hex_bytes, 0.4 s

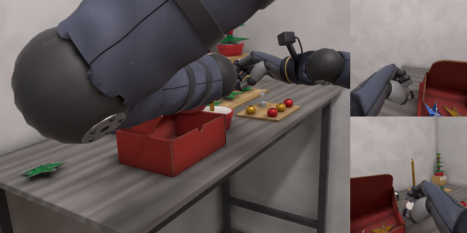R 123 191 921, -79 56 25, -6 -47 88, 21, tips 15 29 123, 21 65 125, 4 66 125, -12 67 122, -27 69 110. L -77 201 746, -17 68 71, 94 32 -9, 14, tips 15 -32 124, 21 -62 125, 4 -61 125, -12 -62 121, -28 -61 110. Base. Camera 1148, -2 28 96, 100 6 0

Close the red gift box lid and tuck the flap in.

94D9176537036F6530C0380080080080080080080080080080080080080080080084250E8A942C710A94F1F8027D37F48008177F480081180180082F800800800800800800800
